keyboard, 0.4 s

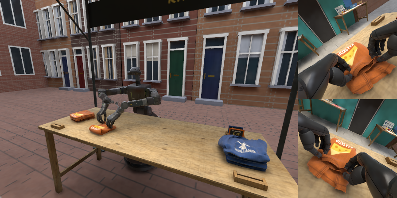R -431 502 1216, 21 96 -17, -51 -5 -86, 4, tips 16 39 123, 21 57 125, 4 58 125, -12 56 122, -28 58 109. L -345 501 1136, -22 96 16, 71 5 70, 8, tips 15 -36 124, 21 -58 125, 4 -60 125, -12 -61 122, -28 -58 109. Base. Camera 545, 0 22 98, 100 0 0

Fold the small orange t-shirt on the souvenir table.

R> d2 w3 z20 thumb 0 -6 0 index 0 6 0 middle 0 6 -1 ring 0 7 0 little 0 7 0 L> d3 r1 w5 z20 thumb 0 8 1 index 0 -8 0 middle 0 -6 0 ring 0 -6 0 little -2 -11 0
